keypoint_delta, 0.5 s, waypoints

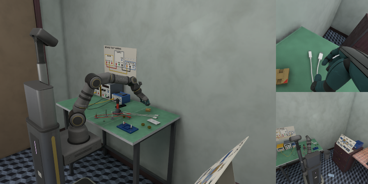R 67 559 1446, 12 90 41, 72 21 -67, 15, tips 14 20 90, 14 59 91, 5 36 62. Base. Camera 649, 1 30 95, 100 -2 0

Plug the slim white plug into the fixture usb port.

R450520525553511462528504434t500499501i500501500m500500500 B500500500
